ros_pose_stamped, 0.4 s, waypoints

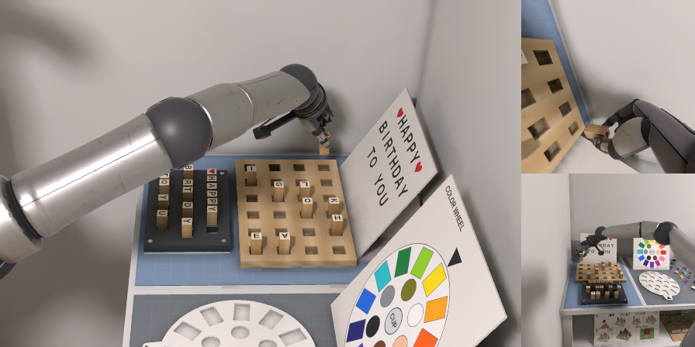R 716 -119 83, 38 -27 -88, 58 82 0, 5, tips 13 26 104, 13 51 105, 5 36 57, -8 34 51. Base. Camera -194 -986 927, 53 60 -60, 77 -64 4
pose: {position: {x: 0.7164, y: -0.1191, z: 0.0830}, orientation: {x: 0.294, y: 0.924, z: -0.073, w: 0.231}}
gripper: {position: 0.0052}
thumb: {thumb_x: 0.0125, thumb_y: 0.0261, thumb_z: 0.1038}
index: {index_x: 0.0130, index_y: 0.0513, index_z: 0.1046}
middle: {middle_x: 0.0051, middle_y: 0.0365, middle_z: 0.0572}
ring: {ring_x: -0.0084, ring_y: 0.0339, ring_z: 0.0512}
base: {forward: 0.0000, left: 0.0000, turn_left: 0.000}

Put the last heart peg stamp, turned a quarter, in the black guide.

pose: {position: {x: 0.6460, y: -0.1255, z: 0.0930}, orientation: {x: 0.103, y: 0.965, z: -0.026, w: 0.240}}
gripper: {position: 0.0000}
thumb: {thumb_x: 0.0127, thumb_y: 0.0298, thumb_z: 0.1030}
index: {index_x: 0.0135, index_y: 0.0482, index_z: 0.1038}
middle: {middle_x: 0.0051, middle_y: 0.0375, middle_z: 0.0556}
ring: {ring_x: -0.0084, ring_y: 0.0340, ring_z: 0.0505}
base: {forward: 0.0001, left: 0.0000, turn_left: 0.001}
